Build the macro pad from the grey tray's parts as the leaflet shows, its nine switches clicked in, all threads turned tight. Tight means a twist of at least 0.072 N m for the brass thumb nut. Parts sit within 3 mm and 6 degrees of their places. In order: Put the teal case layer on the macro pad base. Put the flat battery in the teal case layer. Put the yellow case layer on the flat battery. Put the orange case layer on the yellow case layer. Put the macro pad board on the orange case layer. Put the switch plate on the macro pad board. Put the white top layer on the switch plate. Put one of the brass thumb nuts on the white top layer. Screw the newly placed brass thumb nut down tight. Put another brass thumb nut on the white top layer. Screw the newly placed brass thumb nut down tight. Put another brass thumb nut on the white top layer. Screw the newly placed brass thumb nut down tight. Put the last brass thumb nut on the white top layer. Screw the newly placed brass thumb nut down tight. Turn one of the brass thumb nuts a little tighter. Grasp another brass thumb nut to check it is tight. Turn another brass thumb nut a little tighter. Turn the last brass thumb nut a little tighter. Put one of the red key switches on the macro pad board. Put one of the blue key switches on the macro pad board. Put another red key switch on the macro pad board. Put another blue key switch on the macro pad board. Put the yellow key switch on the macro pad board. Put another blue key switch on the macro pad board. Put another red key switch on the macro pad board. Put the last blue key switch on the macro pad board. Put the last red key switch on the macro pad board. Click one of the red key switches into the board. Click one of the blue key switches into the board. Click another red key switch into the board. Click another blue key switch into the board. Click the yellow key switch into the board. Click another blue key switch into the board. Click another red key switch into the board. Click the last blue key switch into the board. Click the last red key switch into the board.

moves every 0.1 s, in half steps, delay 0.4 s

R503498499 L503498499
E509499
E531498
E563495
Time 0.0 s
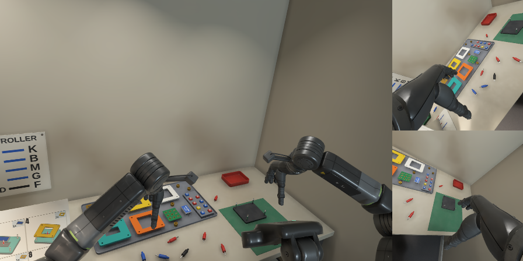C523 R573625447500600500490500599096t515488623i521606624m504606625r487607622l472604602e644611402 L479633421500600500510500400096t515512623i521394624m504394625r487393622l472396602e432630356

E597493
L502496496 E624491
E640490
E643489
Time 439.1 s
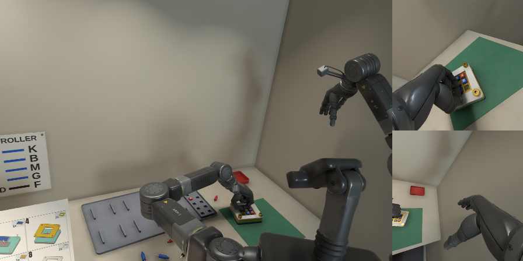C523 R620571488500600500515500599096t515488623i521606624m504606625r487607622l472604602e652576418 L565686497509600497405507469000t517462606i519447607m506455564r490459558l479459552e477643445

hold
hold
hold
Lt500498499
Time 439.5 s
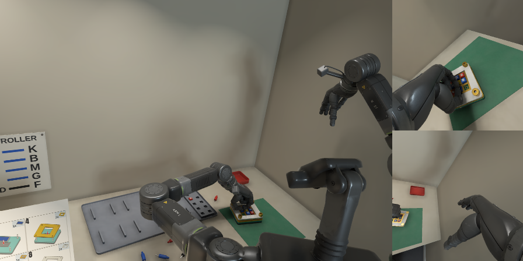C523 R620571488500600500515500599096t515488623i521606624m504606625r487607622l472604602e652576418 L564686497509600497405507468000t517462606i519447607m506455564r490459558l479459552e476643444

Lt500499500i500501500
Lt500501500i500499500
Lt500502500i500498500
Lt500503500i500497500
Lt500503500i499495500m500501503r500500502l500501502
Lm500501507r500500504l501502503
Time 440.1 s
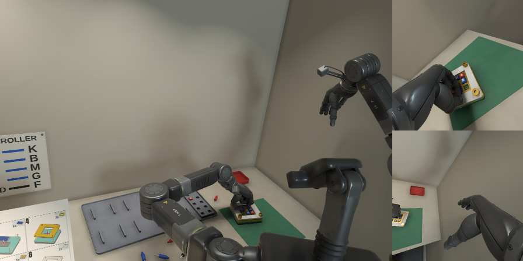C523 R620571488500600500515500599096t515488623i521606624m504606625r487607622l472604602e652576418 L564686497509600497405507468000t517462606i519447608m506455564r490459558l479459552e476643444

Lm500501507r500501503l500501505
Lm500501504r500500502
L503496499m500500502r500500502
L503494499i500499500r500500502
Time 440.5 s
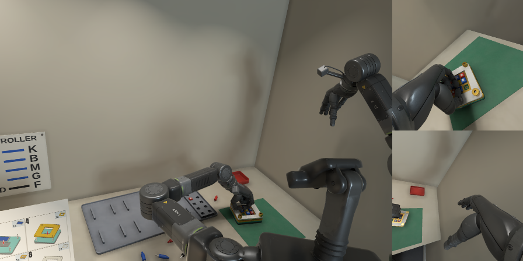C523 R620571488500600500515500599096t515488623i521606624m504606625r487607622l472604602e652576418 L564686497509600497405507468000t517464606i519444608m506456565r490459558l479459553e476643444

L503490499m500499501r500500502l501500501
L499484497
L489476501500498500500r500500501
L473468506500496500500m500500501r500501501l500500501
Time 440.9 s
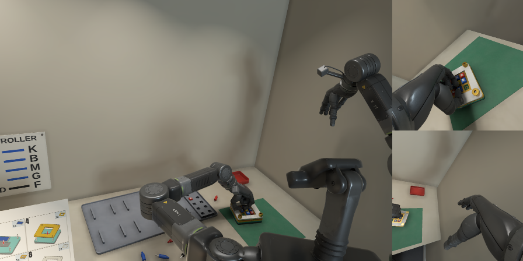C523 R620571488500600500515500599096t515488623i521606624m504606625r487607622l472604602e652576418 L564686497509600497405507468001t517465606i518441607m506457571r490459562l478461557e476643444

L445464516502492501500m500500502r500501502
L421468526504488501500
L400480534504484501500e461490465
L391492535504484501500e461492463
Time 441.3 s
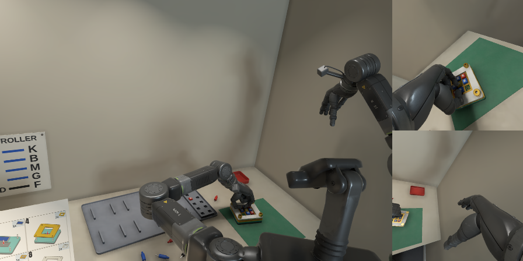C523 R620571488500600500515500599096t515488623i521606624m504606625r487607622l472604602e652576418 L564683497509600497405507468002t517466606i518440607m506457572r490459564l479461558e476642444

L384498537503484503500e465496464
L384500537503484503500e470500468
L388500537503484503500e477500474
L395504535503484503500e482502478
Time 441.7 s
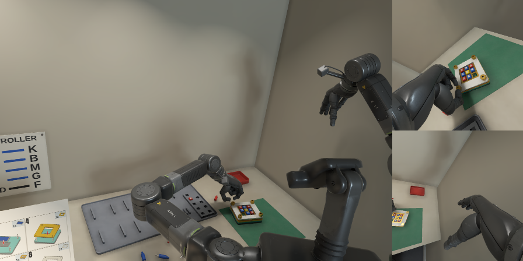C523 R620571488500600500515500599096t515488623i521606624m504606625r487607622l472604602e652576418 L550678502509600499408507461002t517466606i518440608m506457574r490460566l479461559e470640439

L409518531503486503500e487508481
L428530522502490501500e493510489
L452532514502492501500
L474524509
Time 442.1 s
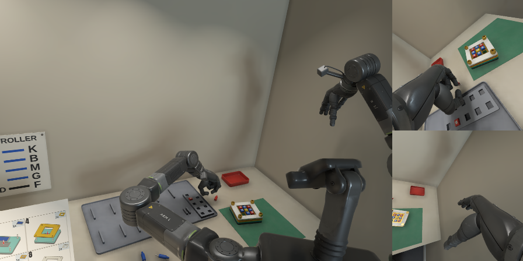C523 R620571488500600500515500599096t515488623i521606624m504606625r487607622l472604602e652577418 L526678510507600502413507451002t517466606i518440608m506457574r490460566l479461559e463640432

L491512501
hold
hold
hold
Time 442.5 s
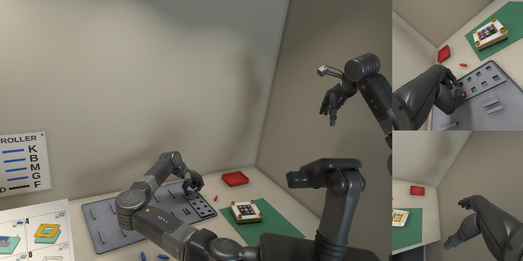C523 R620571488500600500515500599096t515488623i521606624m504606625r487607622l472604602e652576418 L511683515507600504417508445002t517466606i518440608m506457574r490460566l479461559e461641429

L503498499
hold
hold
hold
L503504499499500502500
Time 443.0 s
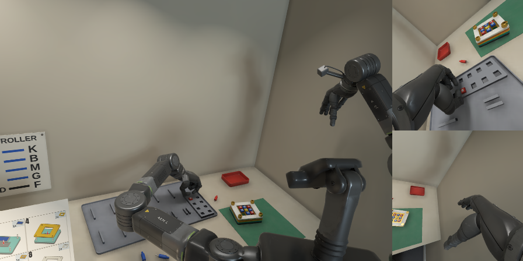C523 R620571488500600500515500599096t515488623i521606624m504606625r487607622l472604602e652576418 L509685515506600504417507444002t517466606i518440608m506457574r490460566l479461559e461642429

L504512499
L504520499
L503520499
L501514498
L501508498
L503502499
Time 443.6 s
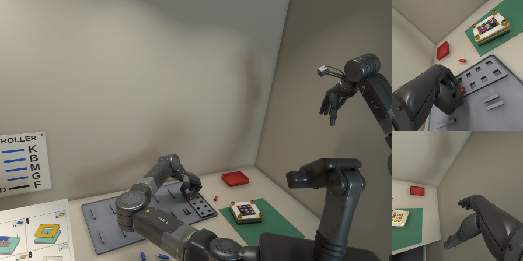C523 R620571488500600500515500599096t515488623i521606624m504606625r487607622l472604602e652576418 L510687515505600504417507444002t517466606i518440608m506457574r490460566l479461559e461642429

hold
Lt500500501
hold
hold
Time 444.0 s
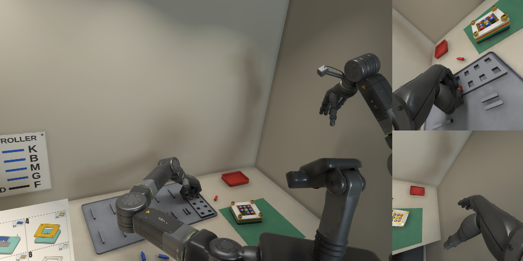C523 R620571488500600500515500599096t515488623i521606624m504606625r487607622l472604602e652576418 L510691516505600504417507444002t517465606i518440608m506457574r490460566l479461559e462643429

Lt500496501i500505501
hold
Li500505500
Lt500503500i500501499
Lt501500498i501504497m500500499r500499499
Lt501498498i501505497m500500497r500500497l500500497
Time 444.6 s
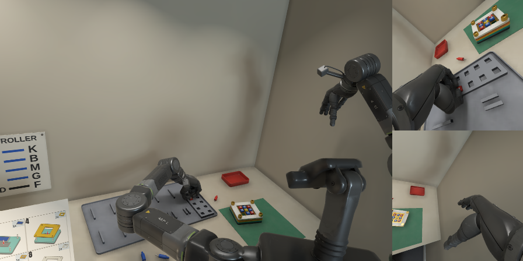C523 R620571488500600500515500599096t515488623i521606624m504606625r487607622l472604602e652576418 L510691516505600504417507444000t517463606i518442608m506457574r490460566l479461559e462644429

Li501503498
Lm500500497r500500497l501500497
Li500502500m500500497r500500497l501499498
Li500502500m500500497r500500497l501499498
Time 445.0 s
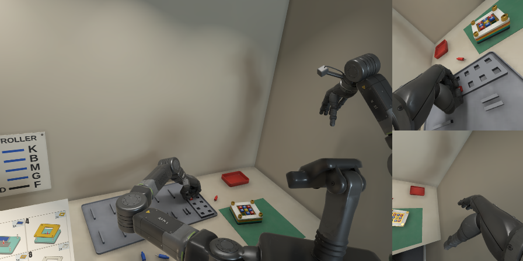C523 R620571488500600500515500599096t515488623i521606624m504606625r487607622l472604602e652577418 L510691516505600504417507444000t518464605i519445607m506457573r490460565l479461559e462644429

Lm500500497r500500497l500500498
Lt500497499i500502499m500500497l500500498
Lm500500497r499499498
Lm500499498l500499499
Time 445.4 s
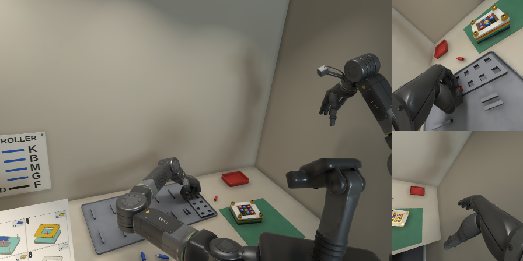C523 R620571488500600500515500599096t515488623i521606624m504606625r487607622l472604602e652576418 L510691516505600504417507444000t518462605i519447607m506457569r490460561l479460555e462644429

Li500503499l500499499
L501496498m500499499r500499499
hold
hold
L501496498
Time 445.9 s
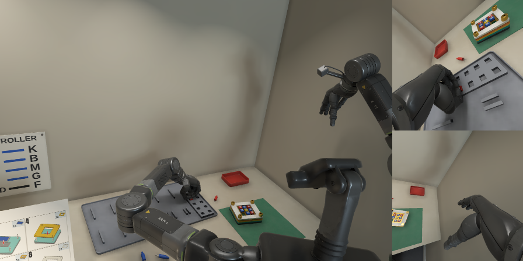C523 R620571488500600500515500599096t515488623i521606624m504606625r487607622l472604602e652576418 L510691516505600504417507444000t518462605i519447607m507456565r490459558l478459553e462644429

hold
L501492498
L501490496
L503484497
L508478496i501503498r500499500
L518462491500502500500t500498500i500502499
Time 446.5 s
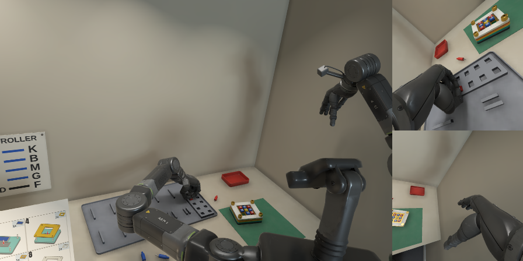C523 R620571488500600500515500599096t515488623i521606624m504606625r487607622l472604602e652576418 L510690516505600504417507444000t517462605i519448607m507455564r490459558l478459552e462643429

L532450485500504500500t500498500
L556446475500508500500
L580454466500512500500t500498499i500503499e507482511
L596470459500516500500t500498499
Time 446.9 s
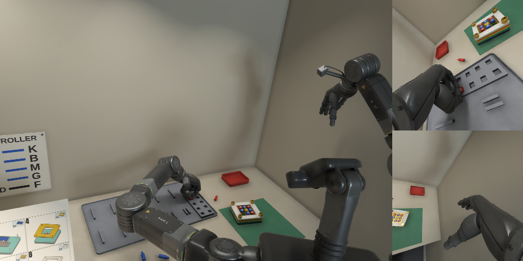C523 R620571488500600500515500599096t515488623i521606624m504606625r487607622l472604602e652576418 L510688515505600504417507444000t518461605i519449607m507455564r490459558l478459552e462643429

L606486453500518500500
L611496453500518500500t501497499
L592498459500514500500t500499500i500501499m500500501
L549496475m500501502r500500501l500501501
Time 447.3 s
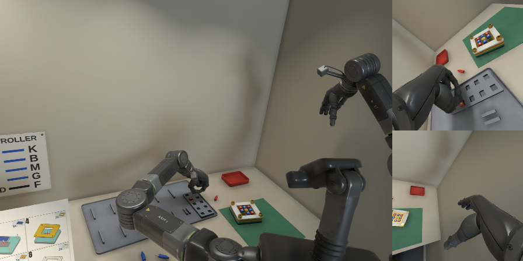C523 R620571488500600500515500599096t515488623i521606624m504606625r487607622l472604602e652576418 L520679511506600504415507448000t518460605i519449607m507455564r490458558l478459552e462640430

Lm500501503r500501502l500501502
hold
L501498498
Li500501500m500500502r500500501l501500501
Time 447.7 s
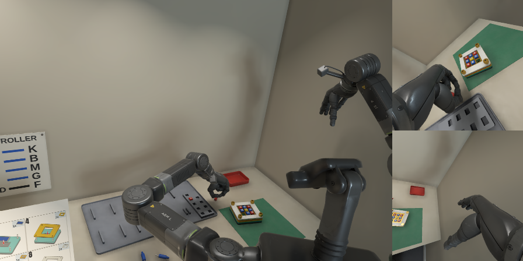C523 R620571488500600500515500599096t515488623i521606624m504606625r487607622l472604602e652576418 L540678503506600503409506459000t518460605i519449607m507455564r490458558l478459552e466640435

Lt500502500i499497500m500500504r500500502l501500502
Lt500504501i499493501m500500505l500500503
Lt500504501i499493500m500500505r500500502l500500503
Lm500500502r500500502
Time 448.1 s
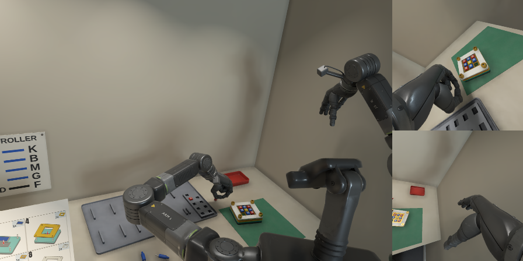C523 R620571488500600500515500599096t515488623i521606624m504606625r487607622l472604602e652576418 L542677502506600503409507459000t517461606i519449607m507456567r490459560l478460554e466640435

Lm499500502r500500502l500500502
Lr500500502
Lr500500502
Ll501501501
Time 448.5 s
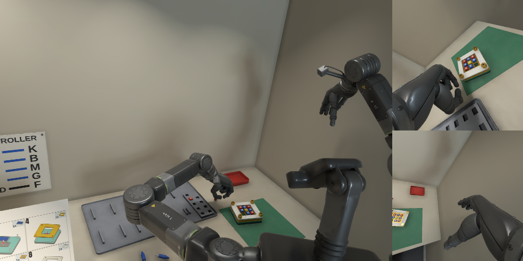C523 R620571488500600500515500599096t515488623i521606624m504606625r487607622l472604602e652576418 L542678502506600503409507459000t517464606i518443608m507457572r490459562l478460557e466640435

Lr500501501
Lr500501501
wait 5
L489496503500498500500
L469496511500494500500
L439496523500490500500
L417498533500486500500
L402500541502484501500
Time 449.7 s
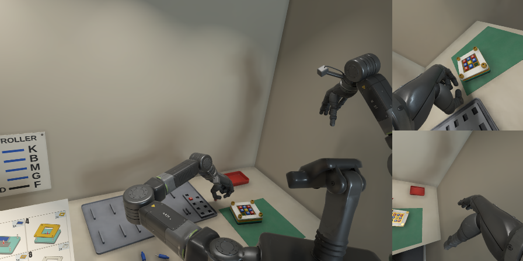C523 R620571488500600500515500599096t515488623i521606624m504606625r487607622l472604602e652576418 L542678502506600503409507459001t517465607i518441608m506457574r490460566l479461560e466640435

L402506541502484501500
L412520534500486500500
L430532529500490500500e495504494
L454532519500492500500
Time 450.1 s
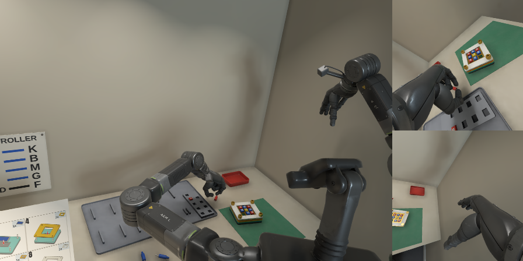C523 R620571488500600500515500599096t515488623i521606624m504606625r487607622l472604602e652576418 L531677506506600503412507454001t517465607i518441608m506457574r490460566l479461560e464640432

L474526511
L489514503
hold
hold
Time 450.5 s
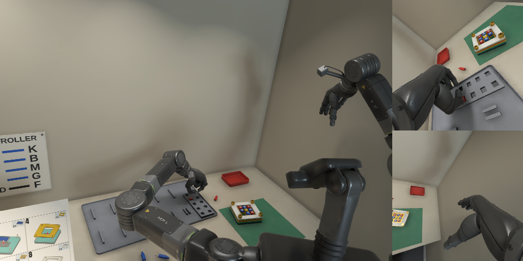C523 R620571488500600500515500599096t515488623i521606624m504606625r487607622l472604602e652577418 L514681514506600504416507446001t517465607i518441608m506457574r490460566l479461560e462641429

hold
hold
hold
hold
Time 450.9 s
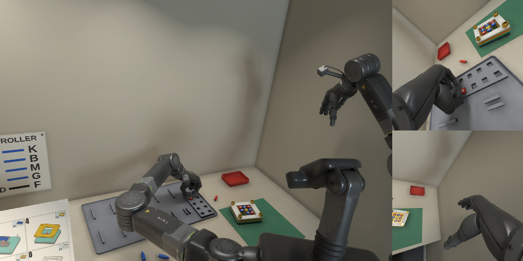C523 R620571488500600500515500599096t515488623i521606624m504606625r487607622l472604602e652577418 L510685515506600504417507444001t517465607i518441608m506457574r490460566l479461560e461642429

L503504497
L505512497
L504520499502498501500
L503520499
L501516498
L501508498
L503502499
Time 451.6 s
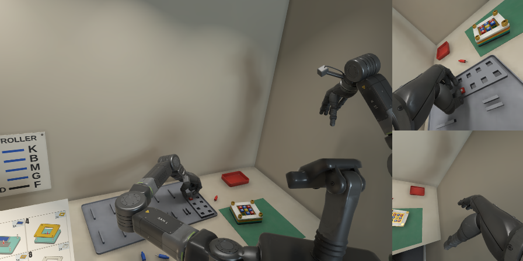C523 R620571488500600500515500599096t515488623i521606624m504606625r487607622l472604602e652577418 L510687515506600504417507444001t517465607i518441608m506457574r490460566l479461560e461643429

hold
Lt500501500
hold
hold
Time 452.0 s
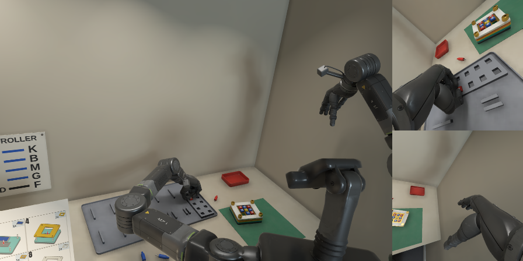C523 R620571488500600500515500599096t515488623i521606624m504606625r487607622l472604602e652577418 L510690516506600505418507443001t517465606i518441608m506457574r490460566l479461560e461644429

Lt501496500i501505500
hold
Li500505500
Lt500503501
Lt500500499i500502499m500500499l500500499
Lt501498499i501503498m500500497r500500497l500500497
hold
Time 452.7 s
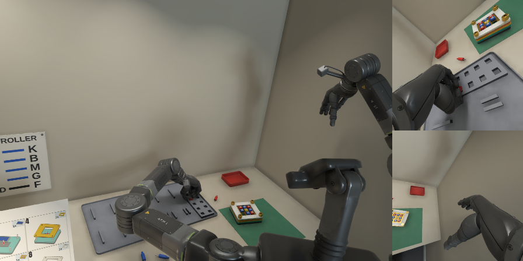C523 R620571488500600500515500599096t515488623i521606624m504606625r487607622l472604602e652577418 L510691515506600505418507443000t517463606i519444608m506457574r490460566l479461560e461644429

Lt500497499i500503499m500500497r500500497l501500497
Li500502499m500500497r500500497l501499498
Lm500500497r500500497l501499498
Lt500497499i500502499m500500497r500500497l500500498
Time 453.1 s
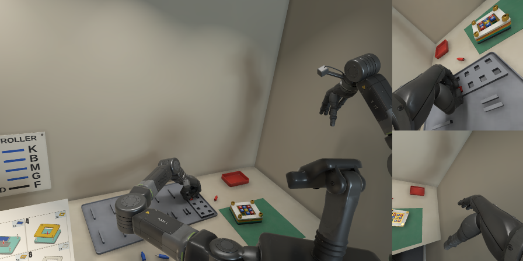C523 R620571488500600500515500599096t515488623i521606624m504606625r487607622l472604602e652577418 L510691516506600505418507443000t518464605i519445607m506457573r490460565l479461559e461644429

Lm500500497l500500498
Lr499499498
Lm500499498l500499499
L503496499l500499499
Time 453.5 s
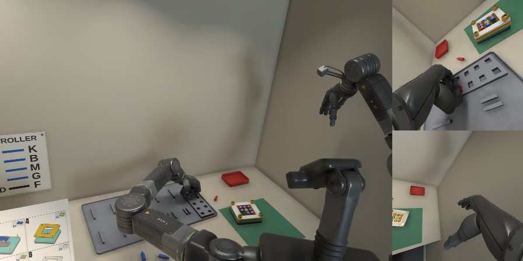C523 R620571488500600500515500599096t515488623i521606624m504606625r487607622l472604602e652577418 L510691515506600505418507443000t517463605i519447607m506457569r490460561l479460555e461644429

Lm500499499r500499499
hold
Lr500499499
L503496499r500499499
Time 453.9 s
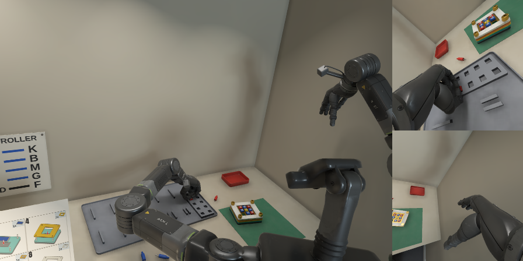C523 R620571488500600500515500599096t515488623i521606624m504606625r487607622l472604602e652577418 L510691515506600505418507443000t517463605i519447607m506456565r490459559l479460553e461644429

L503494499i501503499
L503492499
L501490498t501497499
L501486496
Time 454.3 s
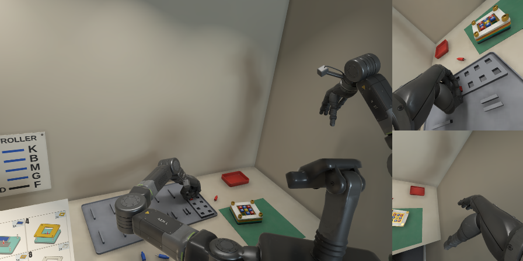C523 R620571488500600500515500599096t515488623i521606624m504606625r487607622l472604602e652577418 L510690515506600505418507443000t517462605i519447607m506455565r490458558l479459553e461644429

L506478495t501496499
L518462491499502502500
L532450485499506502500
L556448475500510500500
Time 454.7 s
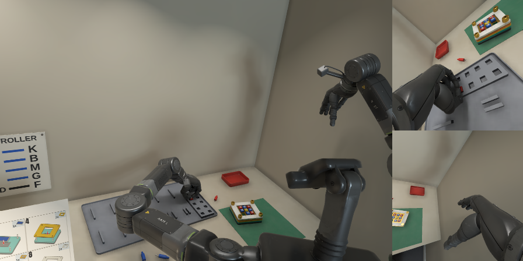C523 R620571488500600500515500599096t515488623i521606624m504606625r487607622l472604602e652577418 L510689516506600505418507443000t517462606i520448607m506455565r490458557l479459552e461644429

L577454467500512500500
L595470458500516500500e512488516
L605484453500518500500
L610496450498518499500
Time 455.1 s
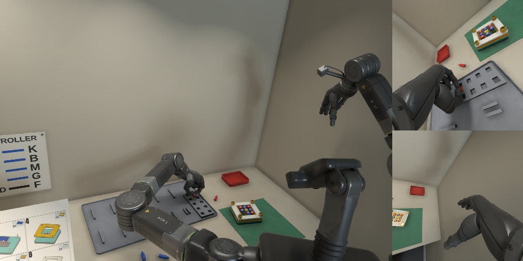C523 R620571488500600500515500599096t515488623i521606624m504606625r487607622l472604602e652577418 L514682514505600504417507445000t518462606i520447608m506455565r490458557l479459552e461642429

L611498453498518499500
L613500451500518500500
L609500452500518500500e535498536
L600506455500516500500e536498534
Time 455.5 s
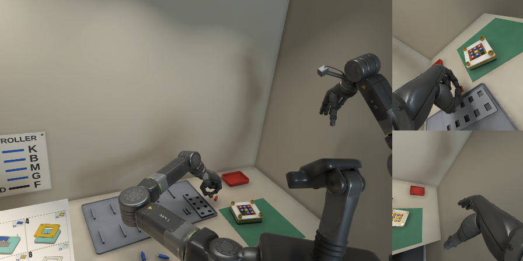C523 R620571488500600500515500599096t515488623i521606624m504606625r487607622l472604602e652577418 L533677506506600504411507455000t518462606i520447608m506455565r490458557l479459552e463640432

L585512463501514498500e536502532
L561518473501510498500
L534520483500506500500
L515516492
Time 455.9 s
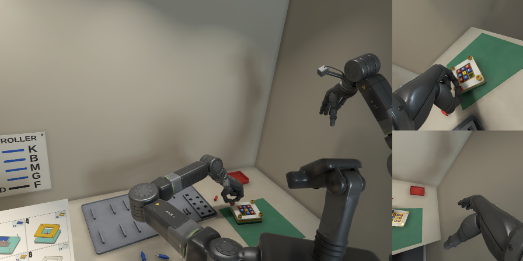C523 R620571488500600500515500599096t515488623i521606624m504606625r487607622l472604602e652577418 L555678497506600502406506466000t518462606i520447608m506455565r490458557l479459552e469640439

L506512495
L501506496
L501504498
hold
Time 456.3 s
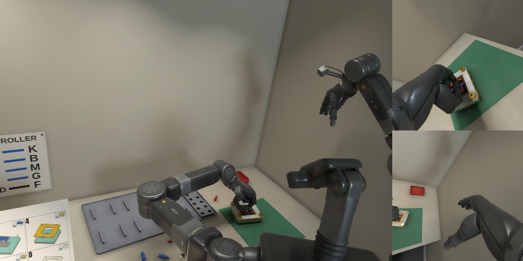C523 R620571488500600500515500599096t515488623i521606624m504606625r487607622l472604602e652576418 L565682492506600502404506472000t518462606i520447608m506455565r490458557l479459552e475641443

hold
hold
hold
hold
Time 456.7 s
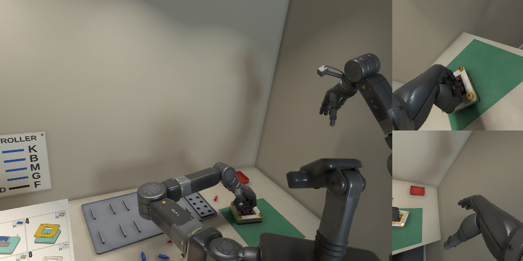C523 R620571488500600500515500599096t515488623i521606624m504606625r487607622l472604602e652576418 L566684492506600502404506472000t518462606i520447608m506455565r490458557l479459552e475642443

hold
L501498498497500501500
L503498499494500505500
L503498499491498508500
L503498499491498510500
L503500499491498508500
L503504499494500506500
L503506499
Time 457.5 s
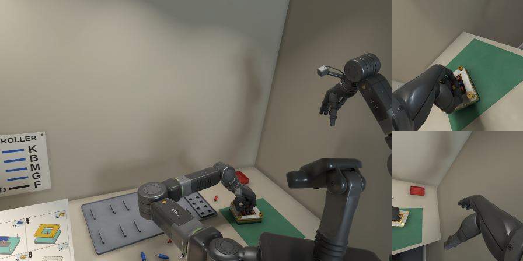C523 R620571488500600500515500599096t515488623i521606624m504606625r487607622l472604602e652576418 L565684492505600500404505472000t518462606i520447608m506455565r490458557l479459552e476642444

L500506500
L501504498
L501502498
hold
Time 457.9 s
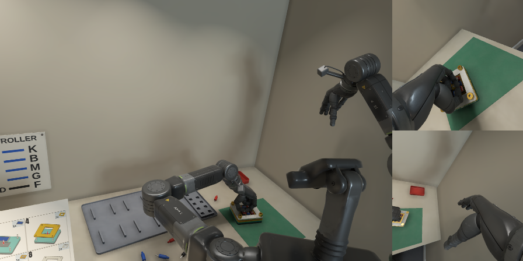C523 R620571488500600500515500599096t515488623i521606624m504606625r487607622l472604602e652576418 L566684492500600494404498471000t518462606i520447608m506455565r490458557l479459552e478641446

hold
hold
hold
hold
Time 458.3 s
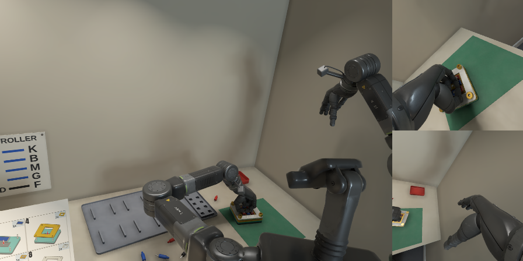C523 R620571488500600500515500599096t515488623i521606624m504606625r487607622l472604602e652576418 L566686492499600494404498471000t518462606i520447608m506455565r490458557l479459552e479642446

hold
Lt500498499i500502499
Lt500500499i500501500
Lt500501500i500499500
Lt500502500i500498500
Lt500503500i500497500
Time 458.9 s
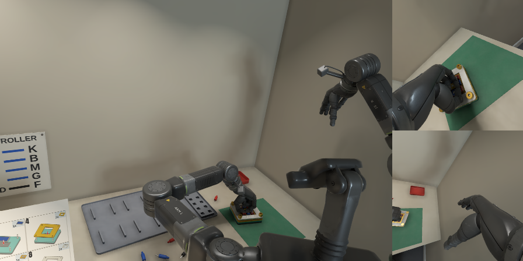C523 R620571488500600500515500599096t515488623i521606624m504606625r487607622l472604602e652576418 L566686492499600494404498471000t518462606i520447608m506455565r490458557l479459552e479642446

Li499494500m500501504r500500502l500501502
Lm500501505l500501504
hold
Lm500500502r500500502
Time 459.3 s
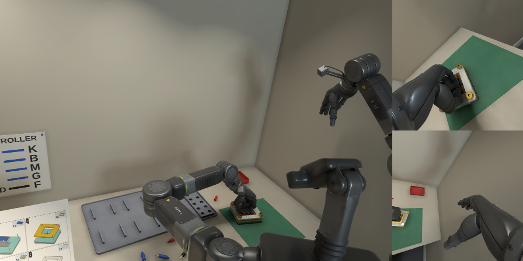C523 R620571488500600500515500599096t515488623i521606624m504606625r487607622l472604602e652576418 L566686492499600494404498471000t518463606i520447608m506455565r490458557l479459552e479642446

L501494498
L501488498r500500502
L501480498m500500501
L495474503t500500501m500500502r500500502l500500501
